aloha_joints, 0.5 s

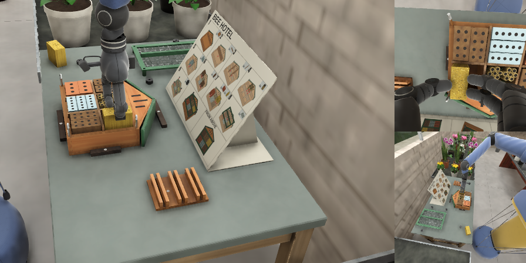R joints 91 70 -118 116 -66 -13 53, 562 -489 101, -1 -3 -100, 15 99 -3, 28, tips 0 -28 160, 15 23 161, -15 23 161. Torso joints 907. Base. Camera 281 -1409 754, 40 69 -60, 89 -45 7
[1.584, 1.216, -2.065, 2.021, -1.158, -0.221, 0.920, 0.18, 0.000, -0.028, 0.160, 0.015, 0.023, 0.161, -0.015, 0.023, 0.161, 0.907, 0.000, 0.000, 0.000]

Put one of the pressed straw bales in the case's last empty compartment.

[1.566, 1.207, -2.081, 2.005, -1.126, -0.233, 0.909, 0.09, 0.000, -0.010, 0.149, 0.015, 0.009, 0.154, -0.015, 0.010, 0.155, 0.910, 0.000, 0.000, 0.000]
